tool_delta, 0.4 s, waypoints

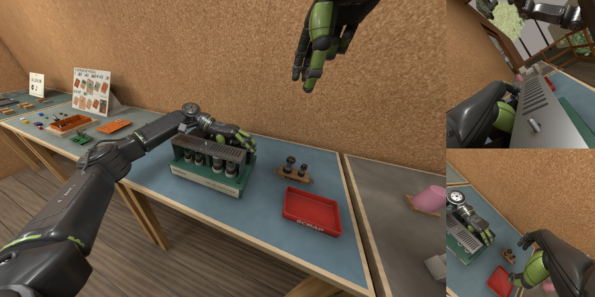R 145 57 286, 0 100 0, 24 0 97, 61, tips 15 9 124, 24 85 126, 6 85 125, -10 40 66, -21 39 60. L 52 331 413, 46 84 -28, -81 52 25, 96, tips 16 12 123, 24 -104 125, 6 -106 125, -10 -41 66, -21 -39 59. Camera 445, 0 60 80, 100 0 0

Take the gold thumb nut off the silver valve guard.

R500500500500500500501t500500500i500500500m500500500r500500500l500500500 L500497503501500500500t500498501i500498500m500500500r500500500l500500500
